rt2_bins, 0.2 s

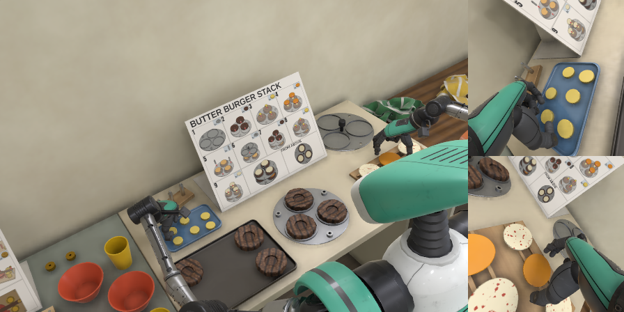R 528 -373 46, 0 -1 -100, 82 57 -1, 80, tips 15 -1 124, 24 94 126, 6 94 125, -10 40 66, -22 39 60. L 647 346 16, -1 0 -100, -82 58 1, 22, tips 17 -21 106, 17 -73 108, 6 -43 74, -10 -40 66, -21 -39 59. Base. Camera -290 501 1038, 71 -29 -64, -46 -88 -11

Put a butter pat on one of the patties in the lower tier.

0 128 128 128 128 128 128 42 128 128 128 128 128 128 128 128 128 128 128 128 128 128 128 130 133 122 128 128 128 197 128 128 128 128 128 128 128 128 128 128 128 128 128 128 128 128 128 128
